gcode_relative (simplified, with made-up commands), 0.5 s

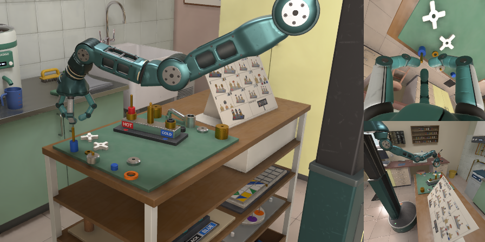R 637 281 109, 0 -1 -100, -96 -29 0, 20, tips 0 -18 136, 16 9 136, -15 9 136. Base. Camera -417 900 568, 65 -68 -35, -71 -70 4

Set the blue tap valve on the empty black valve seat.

G91 G1 X-0.5 Y8.2 Z-3.2 A0.2 B-0.1 C1.1 S19.4
